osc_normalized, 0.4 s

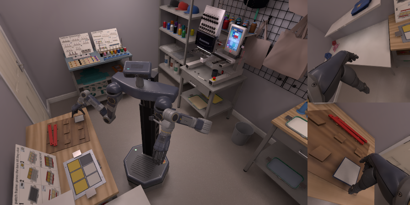R 182 -613 44, 2 -2 -100, 77 -64 3, 65, tips 15 -8 124, 15 101 125, 6 44 74, -10 40 66, -21 39 60. L 409 323 343, 0 0 -100, -100 0 0, 96, tips 15 12 123, 21 -106 124, 4 -106 125, -12 -107 122, -28 -104 102. Base. Camera 922 538 1203, -68 -33 -65, -43 90 0

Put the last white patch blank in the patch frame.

[0.009, -0.001, -0.110, 0.006, -0.010, 0.000, -0.37, 0.000, 0.000, 0.000, 0.000, 0.000, 0.000, 0.000, 0.000, 0.000, 0.000, 0.000, 0.000, 0.000, 0.000, 0.000, 0.000, 0.000, 0.000, 0.000, 0.000, 0.000, -1.00, 0.000, 0.000, 0.000, 0.000, 0.000, 0.000, 0.000, 0.000, 0.000, 0.000, 0.000, 0.000, 0.000, 0.000, 0.000, 0.000, 0.000, 0.000]
